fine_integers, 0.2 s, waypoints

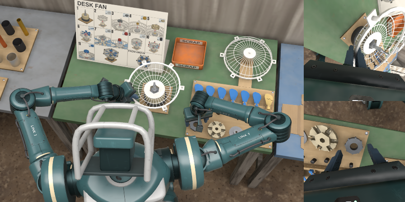R 302 -312 50, 0 0 -100, -6 100 0, 70. L 433 -65 104, 19 -50 -85, 30 -79 53, 7. Base. Camera -296 -85 1574, 43 -3 -90, -15 -99 -4
30220,-31181,5036,945,-31382,-72,7000,43334,-6520,10362,25433,4723,1347,718,0,0,0

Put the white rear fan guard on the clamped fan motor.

30258,-31309,3836,808,-31457,-7,7000,43236,-6473,10058,25383,4694,1429,2,1,-2,0
